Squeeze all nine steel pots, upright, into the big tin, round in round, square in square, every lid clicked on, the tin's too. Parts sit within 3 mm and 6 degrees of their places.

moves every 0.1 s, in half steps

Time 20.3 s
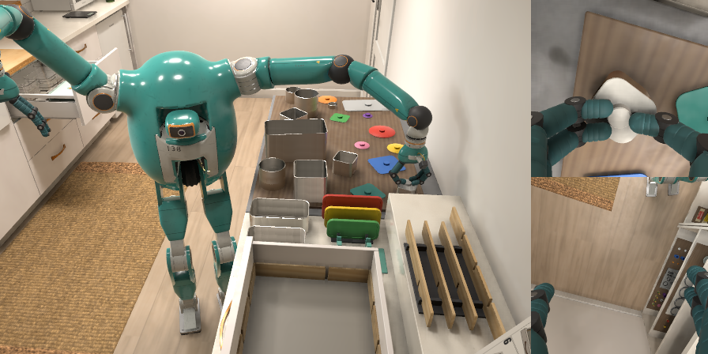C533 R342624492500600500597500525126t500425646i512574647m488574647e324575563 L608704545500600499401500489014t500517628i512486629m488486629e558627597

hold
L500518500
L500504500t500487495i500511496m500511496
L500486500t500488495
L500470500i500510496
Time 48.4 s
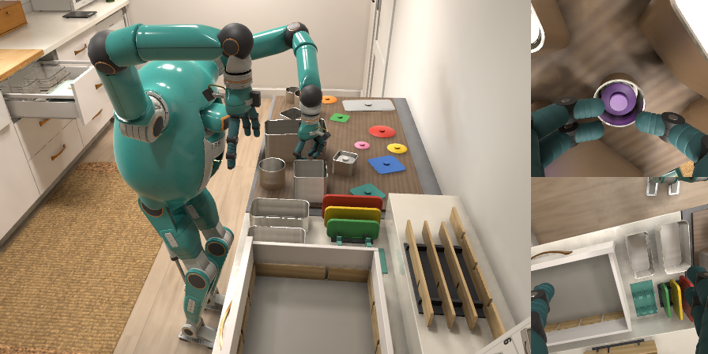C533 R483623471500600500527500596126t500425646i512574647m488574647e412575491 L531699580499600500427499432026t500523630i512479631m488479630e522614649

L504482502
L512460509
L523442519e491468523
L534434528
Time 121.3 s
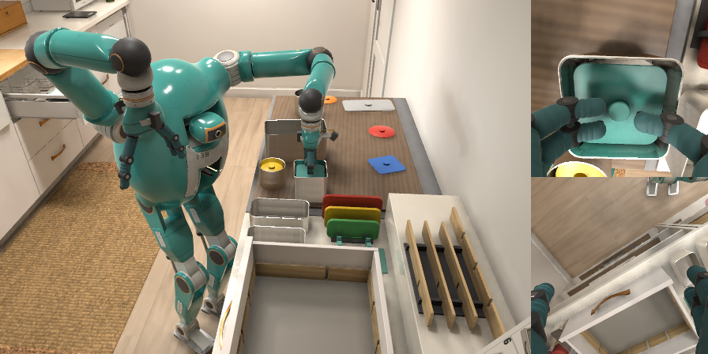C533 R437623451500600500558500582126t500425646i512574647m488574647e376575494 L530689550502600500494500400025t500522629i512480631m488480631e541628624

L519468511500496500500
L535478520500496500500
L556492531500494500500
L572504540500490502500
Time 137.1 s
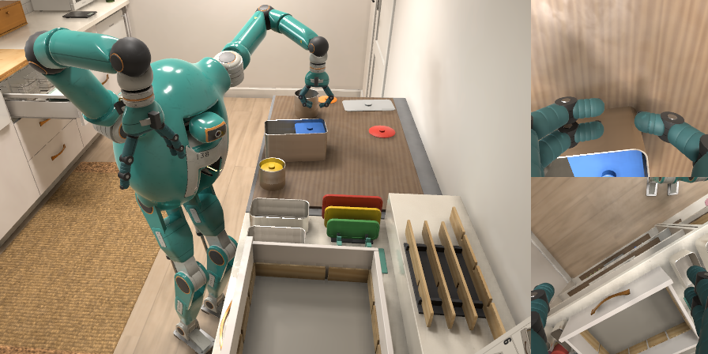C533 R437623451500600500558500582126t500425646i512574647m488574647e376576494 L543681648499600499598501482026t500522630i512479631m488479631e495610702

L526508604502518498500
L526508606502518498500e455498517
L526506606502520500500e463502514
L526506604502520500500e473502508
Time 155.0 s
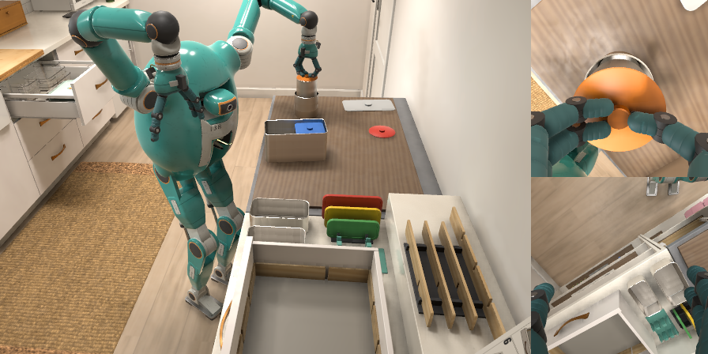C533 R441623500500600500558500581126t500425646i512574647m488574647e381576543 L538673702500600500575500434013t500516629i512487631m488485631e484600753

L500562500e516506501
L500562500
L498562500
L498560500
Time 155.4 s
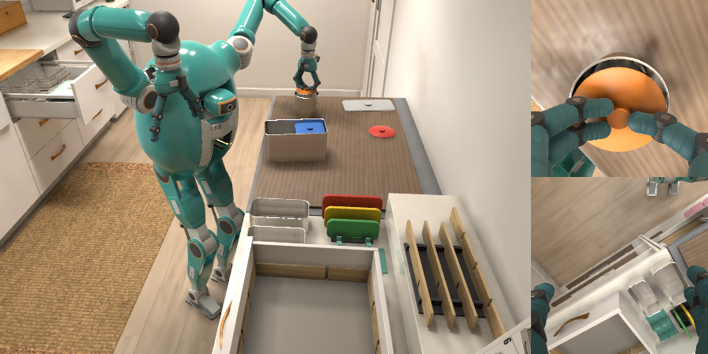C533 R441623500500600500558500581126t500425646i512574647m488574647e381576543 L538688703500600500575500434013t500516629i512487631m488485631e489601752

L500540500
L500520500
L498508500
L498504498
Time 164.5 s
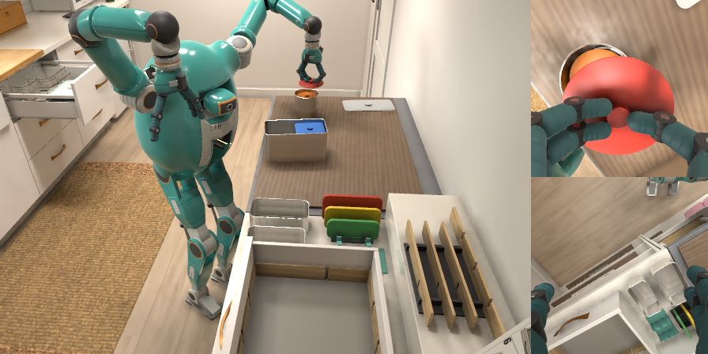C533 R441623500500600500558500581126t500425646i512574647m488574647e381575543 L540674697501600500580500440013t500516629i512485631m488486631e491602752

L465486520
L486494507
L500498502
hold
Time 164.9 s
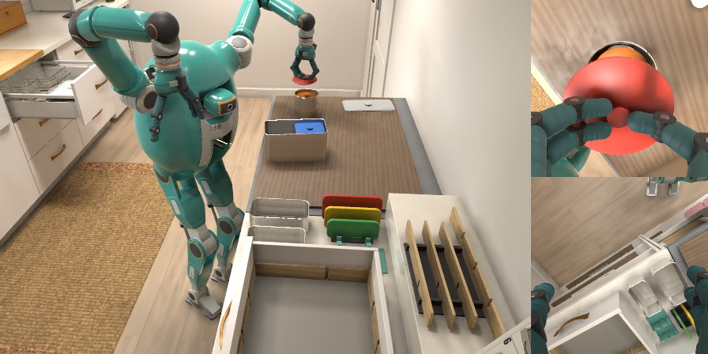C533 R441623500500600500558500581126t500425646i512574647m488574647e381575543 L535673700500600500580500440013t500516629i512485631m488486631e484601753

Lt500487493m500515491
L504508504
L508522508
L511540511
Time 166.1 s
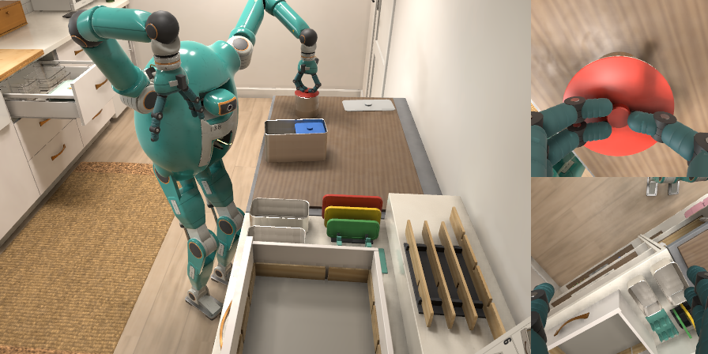C533 R441623500500600500558500581126t500425646i512574647m488574647e381576543 L538689702500600500580500440013t500516629i512486631m488486631e490602752

L498520500
L498526500t500486491m500513493
L498530500
L498532500
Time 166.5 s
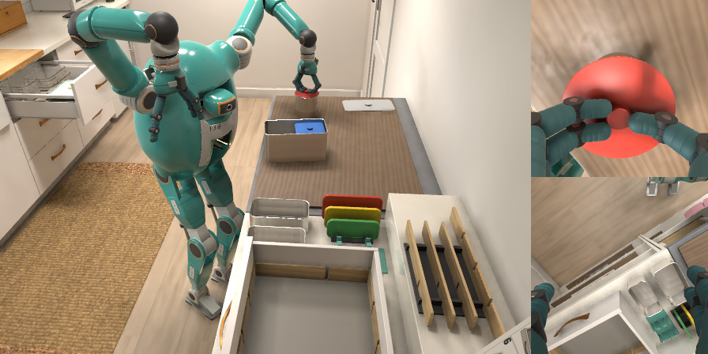C533 R441623500500600500558500581126t500425646i512574647m488574647e381576543 L538690702501600501580499440014t500516627i512485629m488486629e490602752

hold
hold
L498516500
L498502500
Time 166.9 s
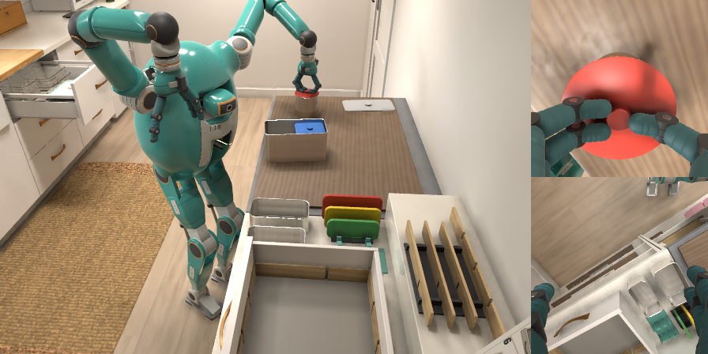C533 R441624500500600500558500581126t500425646i512574647m488574647e381576543 L538690702501600501580500440014t500516627i512485629m488486629e491602752

L498488498
L498472496
L499458490498498500500
L497452482498494500500
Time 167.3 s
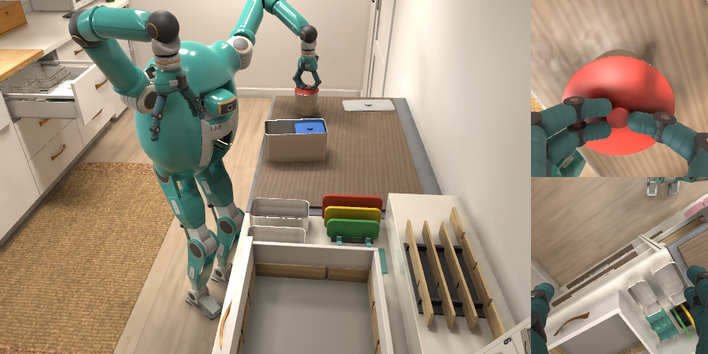C533 R441623500500600500558500581126t500425646i512574647m488574647e381576543 L538684701500600500581500441013t500516629i512485631m488486631e489601752

L498458466500492500500
L501458452500490500500
L502458436500486500500e549518493
L502458424500484500500
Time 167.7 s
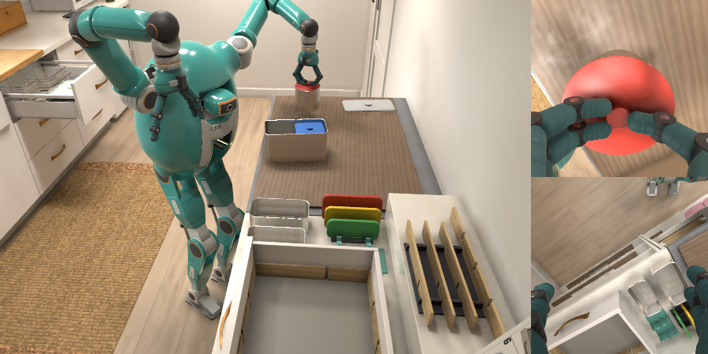C533 R441623500500600500558500581126t500425646i512574647m488574647e381576543 L538675689500600500586500449013t500516629i512485631m488486631e494603751

L501458418500484500500
L499458414500484500500
L493456411500482500500
L487458409500482502500
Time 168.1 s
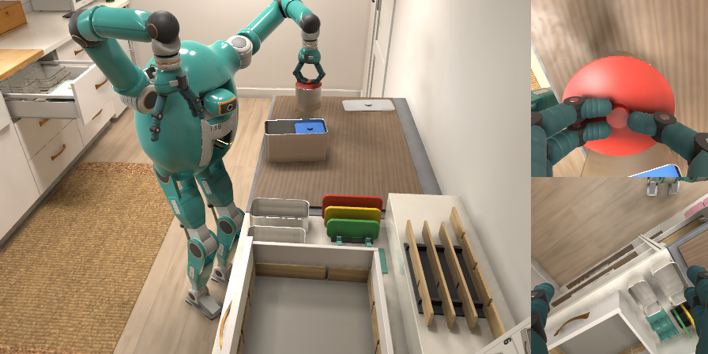C533 R441623500500600500558500581126t500425646i512574647m488574647e381576543 L536666670500600500592500460013t500516629i512485631m488486631e513609744

L479458411500484500500
L473458412500484500500
L465458414498482500500e573514418
L459462417498482500500
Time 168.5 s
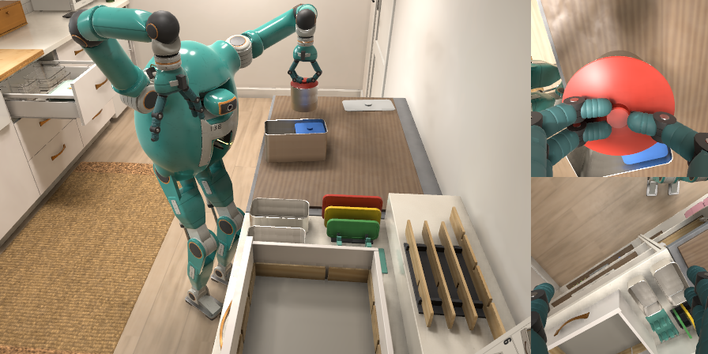C533 R441623500500600500558500581126t500425646i512574647m488574647e381575543 L530657651501600500596499472013t500516629i512485631m488486631e532615727

L454470423500482500500i500513492m500514491
L452484427500482502500
L448492431500482502500
L446496433500482502500
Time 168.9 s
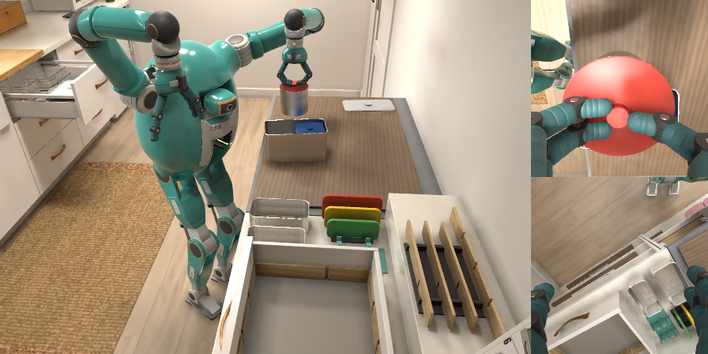C533 R441623500500600500558500581126t500425646i512574647m488574647e381575543 L519654635500600501599500485013t500516629i512485631m488486631e542615706

L448498431500482500500
L454498431498482500500e511486413
L464498434498484502500e505486422
L474498438500486502500
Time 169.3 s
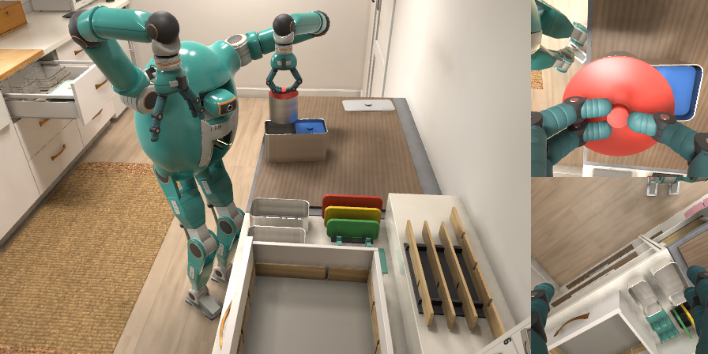C533 R441623500500600500558500581126t500425646i512574647m488574647e381576543 L510655620500600500600500498013t500516629i512485631m488486631e545613686

L481500451500488500500
L486502463498492500500
L493500482498496500500
hold
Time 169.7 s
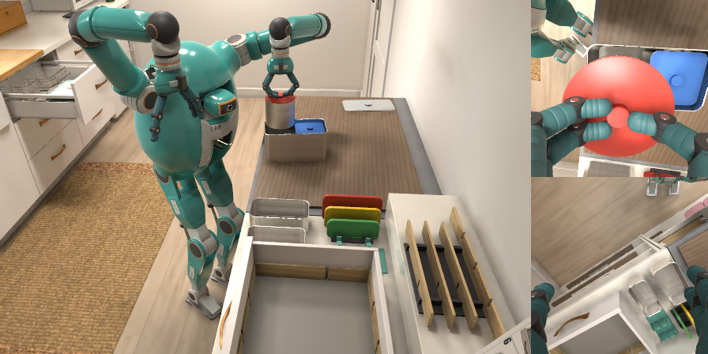C533 R441623500500600500558500581126t500425646i512574647m488574647e381576543 L507655614500600500600500503013t500516629i512485631m488486631e545613677

hold
L500498500
hold
hold
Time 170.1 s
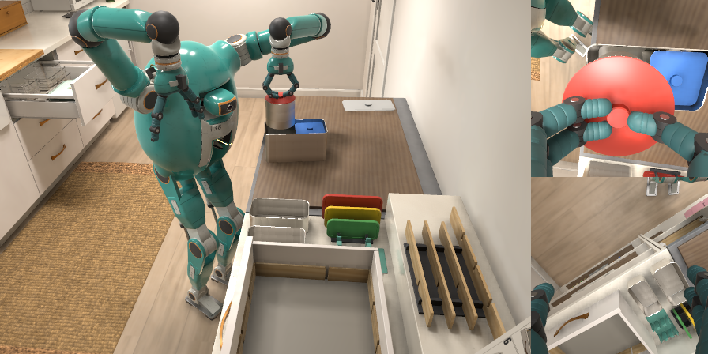C533 R441623500500600500558500581126t500425646i512574647m488574647e381576543 L507656614500600500600500503013t500516629i512485631m488486631e545613677

hold
L502500502
L504504504500500498500
L504508504
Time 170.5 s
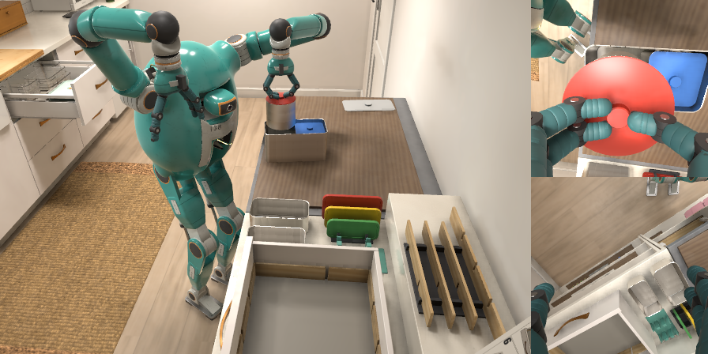C533 R441623500500600500558500581126t500425646i512574647m488574647e381576543 L508657614501600500600499503013t500516629i512485631m488486631e545613677

L502512502
L500512502
L498512500
L496510500
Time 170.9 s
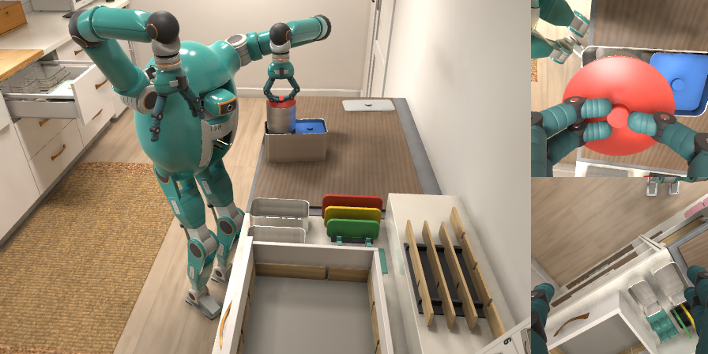C533 R441623500500600500558500581126t500425646i512574647m488574647e381576543 L508660614501600500600499503013t500516629i512485631m488486631e545615678

L494506500
L494506500
L496508500
L498510500
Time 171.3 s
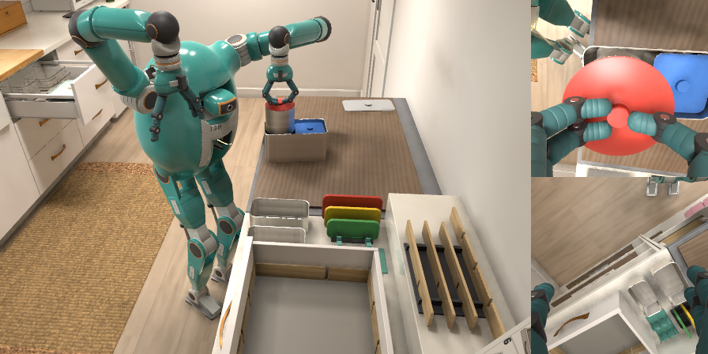C533 R441623500500600500558500581126t500425646i512574647m488574647e381576543 L507663614501600500600499503013t500516629i512485631m488486631e546616677

L500510500
hold
hold
L500496500
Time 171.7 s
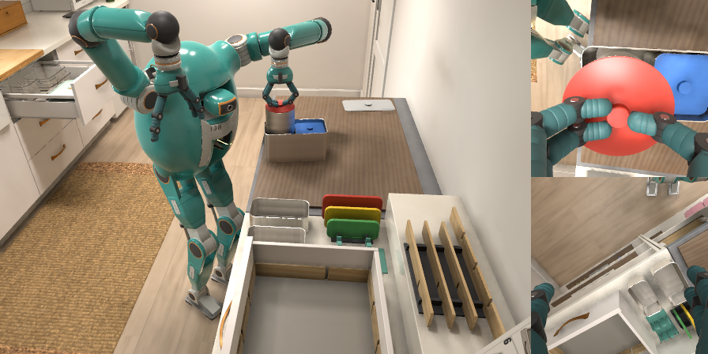C533 R441623500500600500558500581126t500425646i512574647m488574647e381576543 L507664614501600500600499503013t500516629i512485631m488486631e546617677

hold
hold
hold
L500524500
L500552500
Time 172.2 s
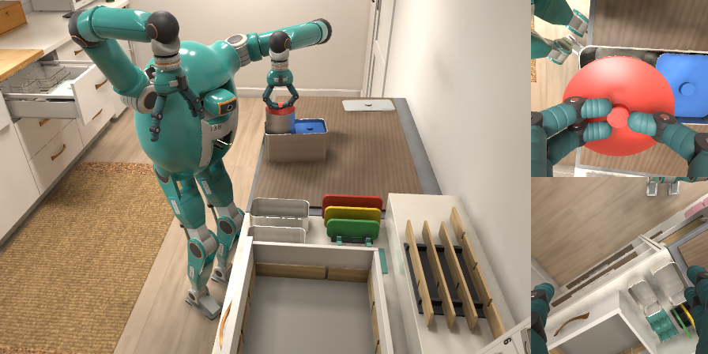C533 R441623500500600500558500581126t500425646i512574647m488574647e381576543 L507668614501600500600499503013t500516629i512485631m488486631e546618677

L500564502
L500560502
L500560500
L500556500
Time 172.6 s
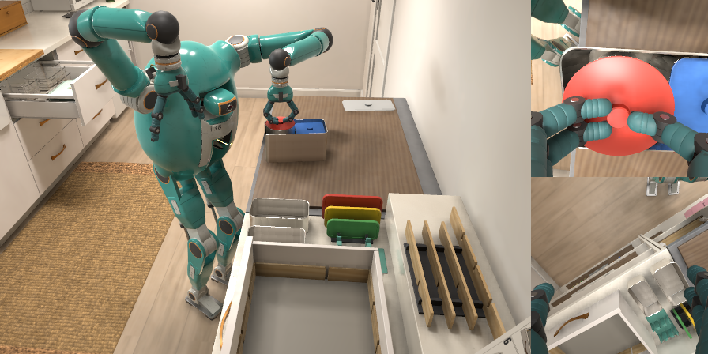C533 R441623500500600500558500581126t500425646i512574647m488574647e381576543 L508683614501600500600499503013t500516629i512485631m488486631e548626677

L500540500
L500520500
L498508500
L498504502
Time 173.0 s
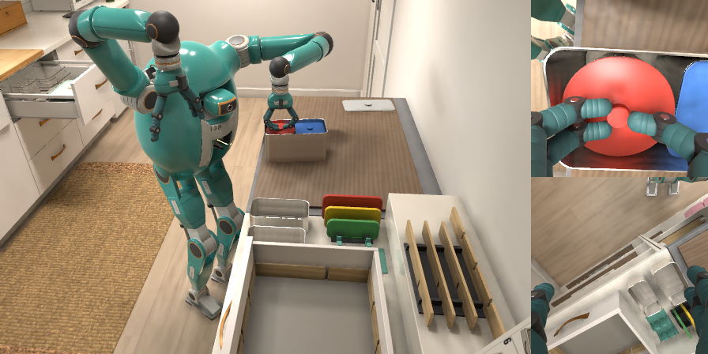C533 R441623500500600500558500581126t500425646i512574647m488574647e381576543 L507688614501600500600499503013t500516629i512485631m488486631e548631677

hold
hold
L502494500
L502492498
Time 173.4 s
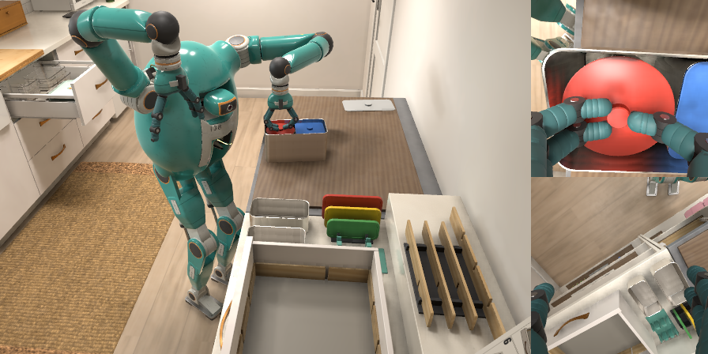C533 R441623500500600500558500581126t500425646i512574647m488574647e381576543 L508688614501600500600499503013t500516629i512485631m488486631e548630677

hold
hold
L500498500
L500504500t500489494i500510495m500511493
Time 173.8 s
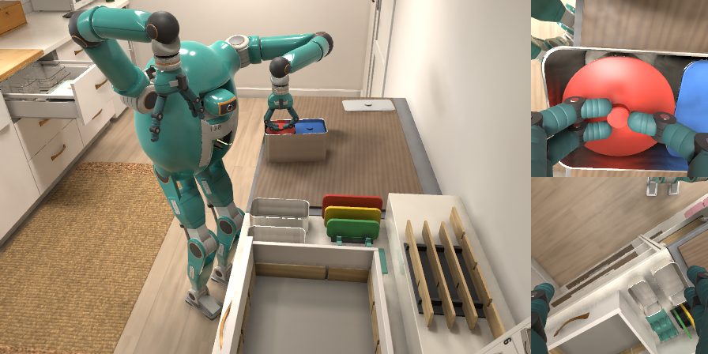C533 R441623500500600500558500581126t500425646i512574647m488574647e381576543 L508688614501600500600499503013t500516629i512485631m488486631e548630677

Lt500496498i500503498m500504498
Lt500501500i500499500m500499500
Lt500502500i500498500m500498500
Lt500502500i500497500m500497500
Lt500502500i500498500m500498500
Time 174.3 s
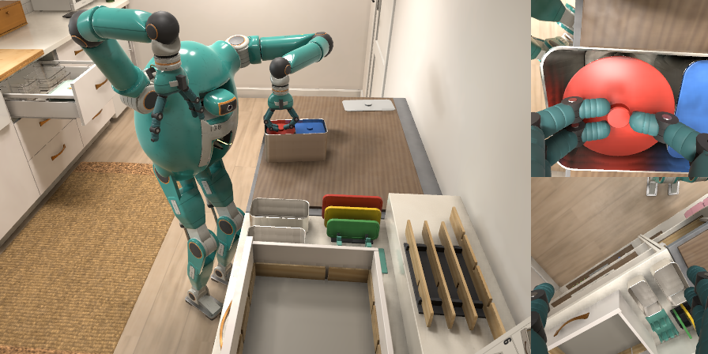C533 R441623500500600500558500581126t500425646i512574647m488574647e381576543 L508688614501600500600499503017t500518629i512483631m488484631e548631677

Lt500504500i500496500m500496500
L500494500i500497500
L500488502t500504500i500497500m500496500
L502474502t500507501i500493500m500492500
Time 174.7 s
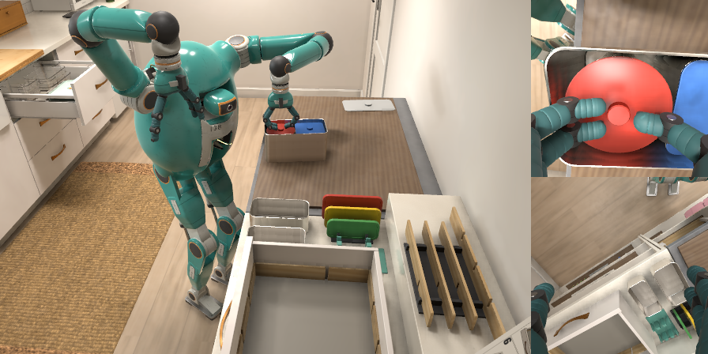C533 R441623500500600500558500581126t500425646i512574647m488574647e381576543 L508686614501600500600499503024t500522629i512480631m488480631e548630677

L506462504
L513462513500502500500t500505500
L523472523500506500500m500498499
L540486540500510500500e496486566
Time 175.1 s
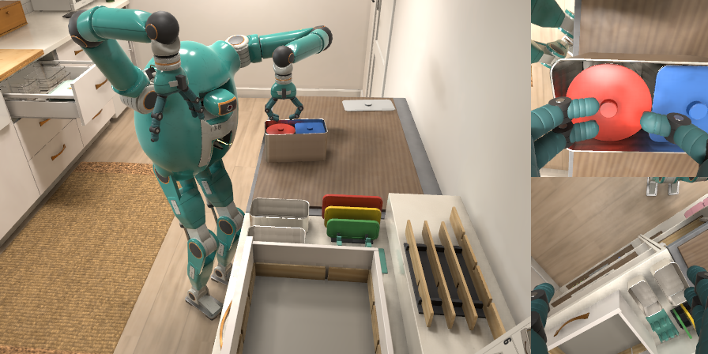C533 R441623500500600500558500581126t500425646i512574647m488574647e381576543 L512679618501600500600499500036t500527629i512474631m488474631e548626682

L557498557500512500500e493492590
L566504570500514500500e486496603
L572508574502516502500e480498605
L574506574500516500500e470492602
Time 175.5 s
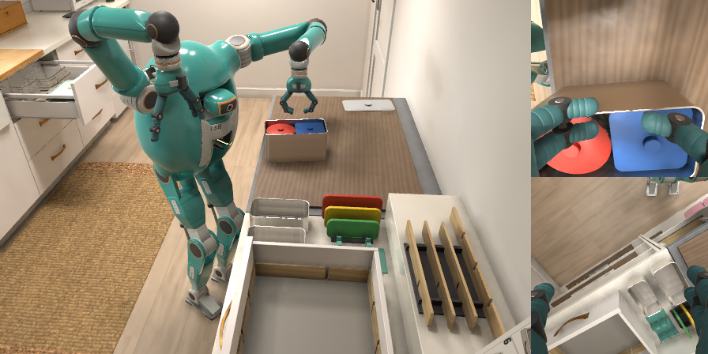C533 R441623500500600500558500581126t500425646i512574647m488574647e381576543 L527680633500600500599500489036t500528629i512474631m488474630e545624704

L574510574500516500500e464490594
L574510574500518500500
L572510574500518500500
L572510574502516498500
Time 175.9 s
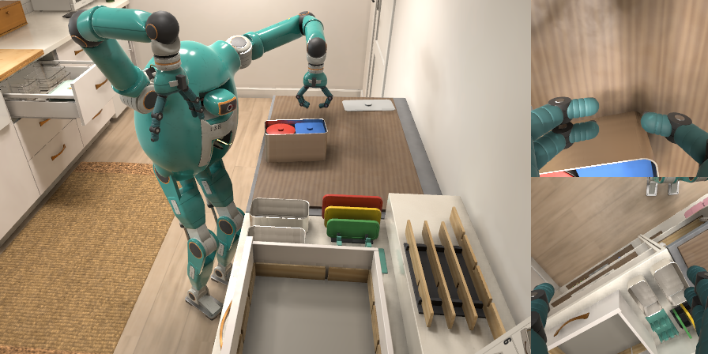C533 R441623500500600500558500581126t500425646i512574647m488574647e381576543 L543682650499600499597501476036t500528629i512474631m488474630e536622723

L574510574502516498500
L574510574500516498500
L572510574500518498500
L572512574500518500500
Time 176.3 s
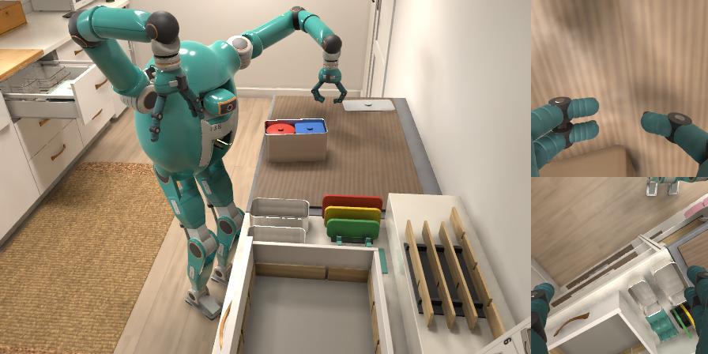C533 R441623500500600500558500581126t500425646i512574647m488574647e381576543 L559685666500600500593500464036t500528629i512474631m488474630e528619733

L572512574500516500500
L574510574502516498500
L574510574502516498500
L572512574500518498500
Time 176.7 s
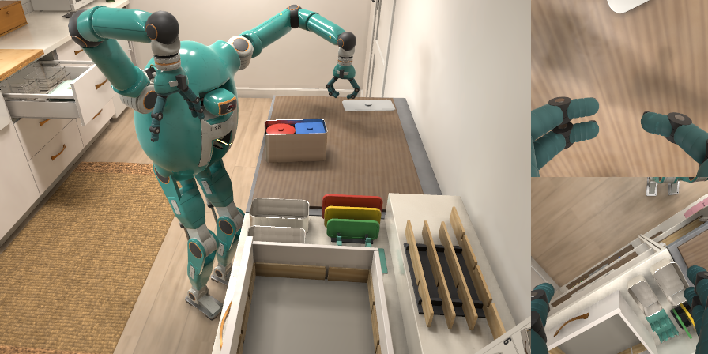C533 R441623500500600500558500581126t500425646i512574647m488574647e381576543 L577687685500600499588500452036t500528629i512474631m488474630e524618737

L572512574500518498500
L572510574502516500500
L572510574502516500500
L574510574500516498500
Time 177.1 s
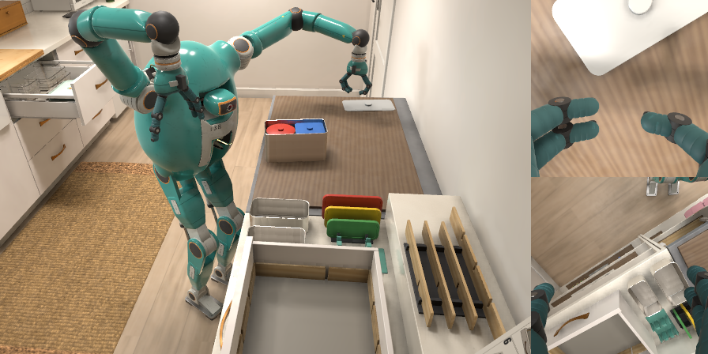C533 R441623500500600500558500581126t500425646i512574647m488574647e381576543 L591689699499600500582500443036t500528629i512474631m488474630e526621736

L574510574500516498500e523516479
L570510574502518498500
L568508568502516498500
L555510557502512500500
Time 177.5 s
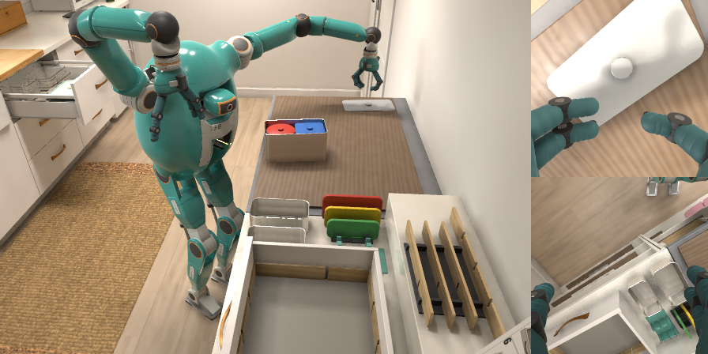C533 R441623500500600500558500581126t500425646i512574647m488574647e381576543 L606692715499600499575500434036t500528629i512474631m488474630e532626730

L540506540502510498500
L523502521
hold
L500500500500500500500
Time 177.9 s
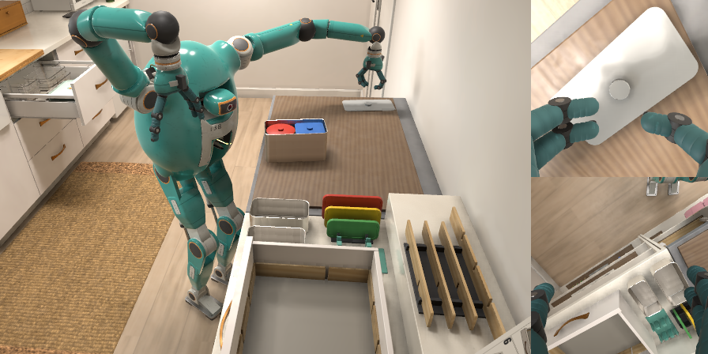C533 R441623500500600500558500581126t500425646i512574647m488574647e381576543 L610692719500600500572500431036t500528629i512474631m488474630e535629726

hold
hold
L500520498
L498542500
L498560500
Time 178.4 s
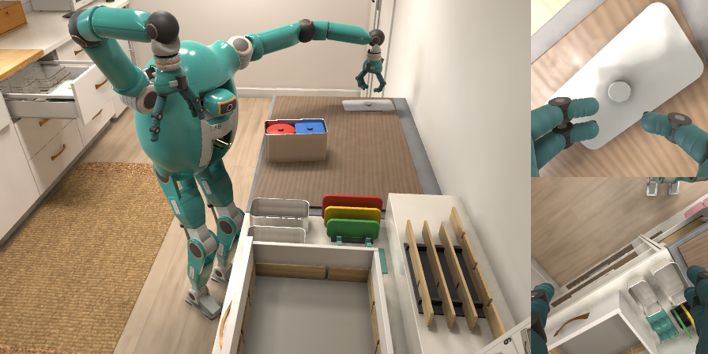C533 R441623500500600500558500581126t500425646i512574647m488574647e381576543 L610697719500600500572500431036t500528629i512474631m488474630e536631726

L500564500
L500560498
L498550500
L498536500
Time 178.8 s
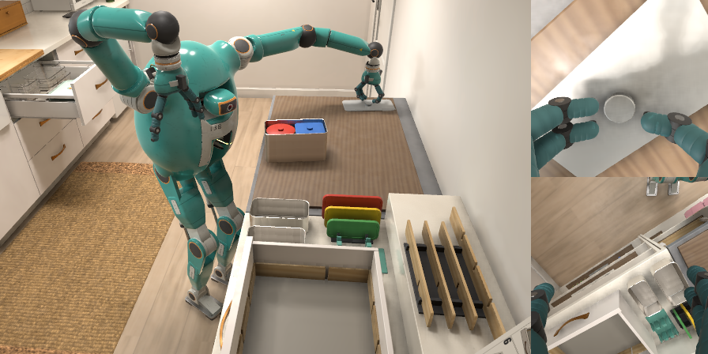C533 R441623500500600500558500581126t500425646i512574647m488574647e381576543 L609711719500600500572500431036t500528629i512474631m488474630e537637725

L500520500
L500508500
hold
hold
L500500500t500494500i500505499m500504500
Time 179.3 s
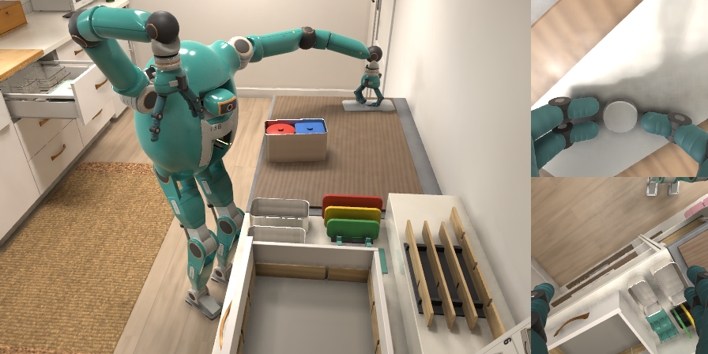C533 R441623500500600500558500581126t500425646i512574647m488574647e381576543 L609713719500600500572500431036t500528629i512474631m488474630e537638725

Lt500493500i500506499m500505500
hold
Lt500502500i500505500m500505500
Li500500501m500505500
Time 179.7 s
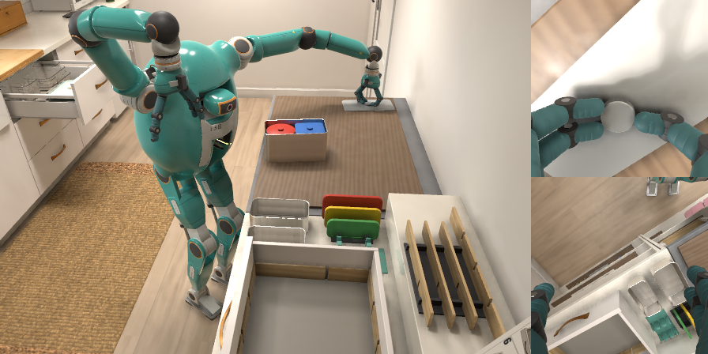C533 R441623500500600500558500581126t500425646i512574647m488574647e381576543 L610713719500600500572500431026t500522629i512479631m488479630e537638725

Lm500505500
Li500499500m500505500
Lm500505500
Lt500495499i500503498m500501499
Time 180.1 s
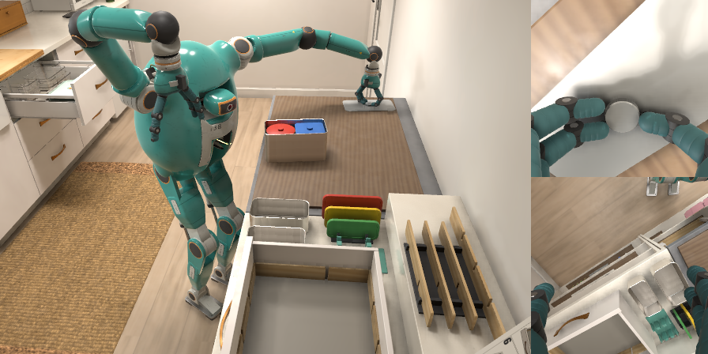C533 R441623500500600500558500581126t500425646i512574647m488574647e381576543 L609712719500600500572500431027t500526630i512480631m488484631e537638725

Lt500491497i500506497m500503498
Lt500490496i500507497m500504497
Lt500492497m500507497
Lt500491497i500507498m500508496
Lt500489496i500509497m500510495
Lt500489495
L500498500i500509496
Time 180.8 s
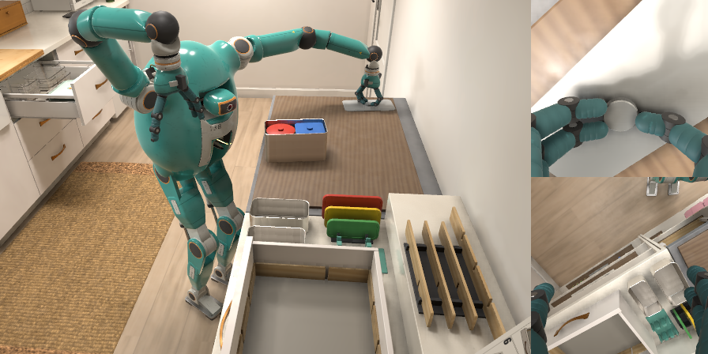C533 R441623500500600500558500581126t500425646i512574647m488574647e381576543 L609712719500600500572500431024t500523629i512481630m488483631e537638725

L498482498
L496460494
L487452481
L474456466t500488494i500510495m500511494
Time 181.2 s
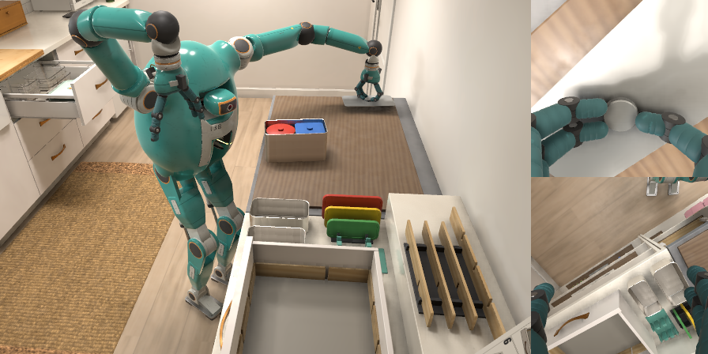C533 R441623500500600500558500581126t500425646i512574647m488574647e381576543 L607705716500600500572500431024t500523630i512481630m488483631e535634727

L459462446t500487493i500511495m500512493
L446466429t500485492i500512494m500513492
L439468420i500513494m500514492
L437466418498498500500
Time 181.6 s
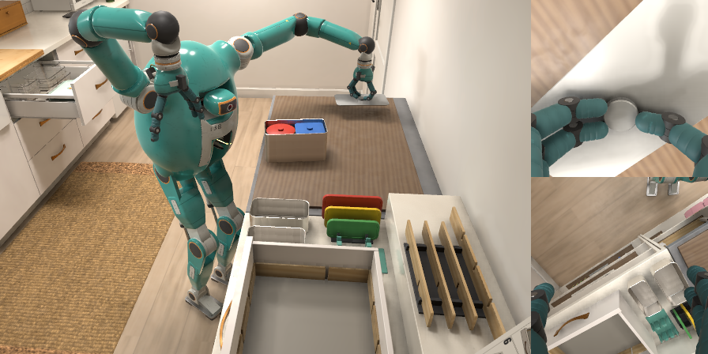C533 R441623500500600500558500581126t500425646i512574647m488574647e381576543 L595697700501600501573500431024t500523630i512481630m488483631e530626733

L437466416
L437468416
L437468416
L437468416
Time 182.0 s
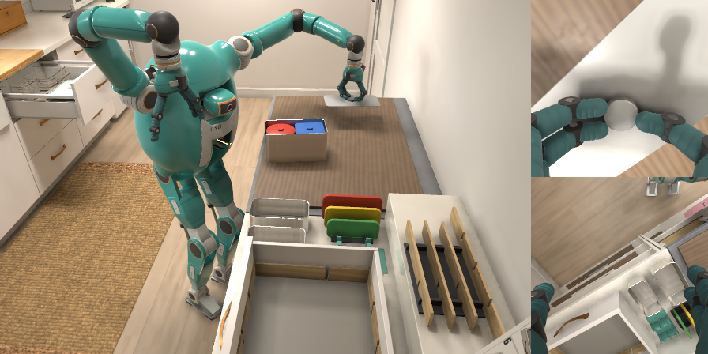C533 R441623500500600500558500581126t500425646i512574647m488574647e381576543 L581690682501600500573500432024t500523630i512482630m488483631e528622734

L437468416
L437468416500498502500e515494481
L439466418
L439466416498500502500
